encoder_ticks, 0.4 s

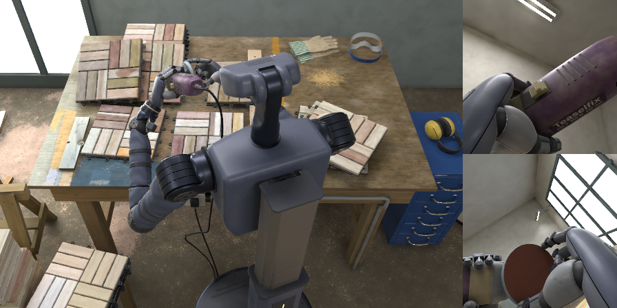R joints 31 14 -27 88 126 -35 -15, 574 30 372, -17 98 11, 88 10 47, 60, tips 16 -3 125, 16 101 125, 6 43 67, -10 41 58, -22 40 53. L joints 18 20 -10 106 141 -43 -54, 499 77 426, 7 -99 8, -41 -10 -91, 44, tips 18 -8 126, 20 -70 124, 4 -63 124, -12 -67 122, -28 -76 109. Torso joints 765. Base. Camera -650 366 1380, 62 -24 -75, -36 -93 1
2404,2208,1744,3052,3484,1646,1879,60,16,-3,125,16,101,125,6,43,67,-10,41,58,-22,40,53,2254,2275,1930,3256,3650,1563,1429,44,18,-8,126,20,-70,124,4,-63,124,-12,-67,122,-28,-76,109,765,0,0,2048

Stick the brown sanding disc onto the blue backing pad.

2397,2251,1777,3050,3521,1601,1877,61,15,-5,125,15,99,126,6,43,74,-10,41,64,-21,39,57,2257,2284,1923,3264,3649,1573,1443,29,22,-35,125,19,-60,122,4,-57,122,-12,-66,122,-28,-72,109,766,0,0,2048
